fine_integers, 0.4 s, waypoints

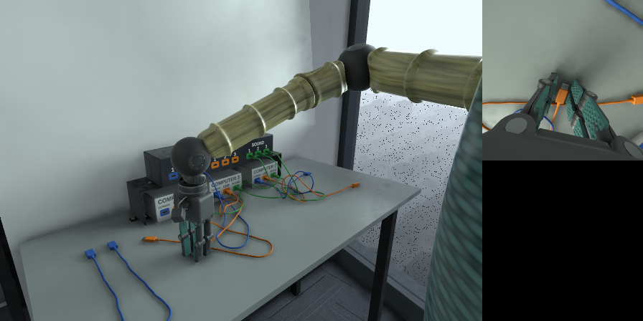R 656 126 19, 1 1 -100, 92 40 1, 27. Camera 79 353 430, 81 -50 -30, -53 -85 -2
65609,12631,1883,17258,26235,205,2652

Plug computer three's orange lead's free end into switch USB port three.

66965,9576,1563,17246,26246,214,2652
